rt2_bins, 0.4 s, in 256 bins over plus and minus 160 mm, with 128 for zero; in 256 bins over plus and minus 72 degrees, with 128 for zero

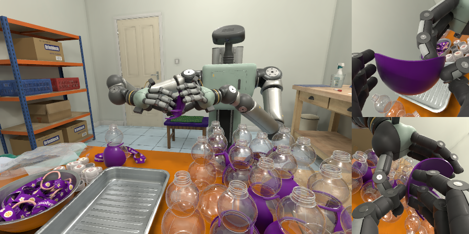R 628 -222 949, 18 98 -11, 71 -5 70, 0, tips 0 -14 144, 23 12 144, 0 1 147, -23 0 145. L 659 -196 957, 69 -72 -6, -57 -50 -64, 102, tips 0 61 145, 23 -59 146, 0 -59 146, -23 -59 146. Camera 1229 -74 1061, -95 -21 -25, -21 98 -2

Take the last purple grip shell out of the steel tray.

0 128 128 128 128 128 128 255 128 128 128 128 128 128 128 128 128 128 128 128 128 128 128 128 128 128 76 128 122 128 128 131 128 128 135 128 128 135 128
